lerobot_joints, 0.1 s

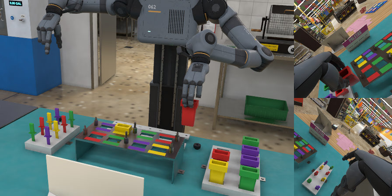R joints -33 83 35 134 70 -64 35, 463 -392 370, 0 0 -100, 100 0 0, 71, tips 17 -13 122, 29 105 124, 6 44 75, -13 40 67. L joints 21 50 -34 125 26 -80 50, 548 177 249, 1 1 -100, -100 8 -1, 27, tips 17 -25 124, 25 -68 125, 6 -68 124, -13 -42 57. Torso joints 839. Base. Camera 1538 260 622, -91 -22 -35, -25 97 4
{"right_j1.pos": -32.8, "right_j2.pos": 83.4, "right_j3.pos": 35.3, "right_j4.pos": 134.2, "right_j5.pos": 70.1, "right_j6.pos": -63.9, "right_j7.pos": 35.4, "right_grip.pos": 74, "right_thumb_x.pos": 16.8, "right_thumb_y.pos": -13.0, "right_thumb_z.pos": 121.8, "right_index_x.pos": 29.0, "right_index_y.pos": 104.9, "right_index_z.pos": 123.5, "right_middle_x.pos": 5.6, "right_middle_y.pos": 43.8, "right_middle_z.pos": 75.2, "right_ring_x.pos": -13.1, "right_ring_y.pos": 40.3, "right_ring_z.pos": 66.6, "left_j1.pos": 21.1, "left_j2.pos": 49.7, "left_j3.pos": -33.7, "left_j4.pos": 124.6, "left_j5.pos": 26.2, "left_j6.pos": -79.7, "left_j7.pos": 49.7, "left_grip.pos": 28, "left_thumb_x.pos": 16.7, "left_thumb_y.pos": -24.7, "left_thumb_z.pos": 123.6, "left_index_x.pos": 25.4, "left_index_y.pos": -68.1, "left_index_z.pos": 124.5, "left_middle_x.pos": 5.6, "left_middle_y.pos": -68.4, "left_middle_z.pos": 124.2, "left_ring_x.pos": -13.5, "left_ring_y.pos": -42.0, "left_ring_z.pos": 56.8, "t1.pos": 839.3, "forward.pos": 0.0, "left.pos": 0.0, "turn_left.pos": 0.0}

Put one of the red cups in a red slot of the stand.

{"right_j1.pos": -32.8, "right_j2.pos": 83.3, "right_j3.pos": 35.3, "right_j4.pos": 134.2, "right_j5.pos": 70.2, "right_j6.pos": -63.9, "right_j7.pos": 35.3, "right_grip.pos": 74, "right_thumb_x.pos": 16.8, "right_thumb_y.pos": -12.7, "right_thumb_z.pos": 121.9, "right_index_x.pos": 29.1, "right_index_y.pos": 105.0, "right_index_z.pos": 123.5, "right_middle_x.pos": 5.6, "right_middle_y.pos": 43.6, "right_middle_z.pos": 75.7, "right_ring_x.pos": -13.0, "right_ring_y.pos": 40.3, "right_ring_z.pos": 66.4, "left_j1.pos": 26.8, "left_j2.pos": 43.6, "left_j3.pos": -39.1, "left_j4.pos": 121.3, "left_j5.pos": 22.7, "left_j6.pos": -82.7, "left_j7.pos": 52.4, "left_grip.pos": 13, "left_thumb_x.pos": 18.5, "left_thumb_y.pos": -40.1, "left_thumb_z.pos": 120.2, "left_index_x.pos": 24.5, "left_index_y.pos": -60.0, "left_index_z.pos": 122.6, "left_middle_x.pos": 5.6, "left_middle_y.pos": -60.4, "left_middle_z.pos": 121.4, "left_ring_x.pos": -13.3, "left_ring_y.pos": -41.2, "left_ring_z.pos": 57.5, "t1.pos": 839.3, "forward.pos": 0.0, "left.pos": 0.0, "turn_left.pos": 0.0}
